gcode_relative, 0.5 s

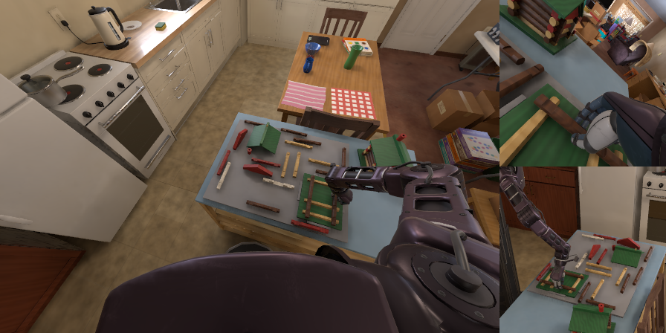R 361 -409 861, 5 9 -99, -35 -93 -11, 13, tips 12 25 104, 20 51 106, 5 51 105, -8 35 48, -18 34 44. Base. Head -2 60. Camera 118 -6 1586, 50 -2 -86, -4 -100 0

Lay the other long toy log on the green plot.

G91 G1 X0.0 Y0.0 Z0.0 A0.0 B0.0 C0.0 S22.8
M100 (thumb) -2.2 -20.3 4.9
M100 (index) 1.4 14.2 3.4
M100 (middle) 0.3 12.6 3.1
M100 (ring) 0.1 -0.5 -0.6
M100 (little) -0.5 -0.3 -0.5
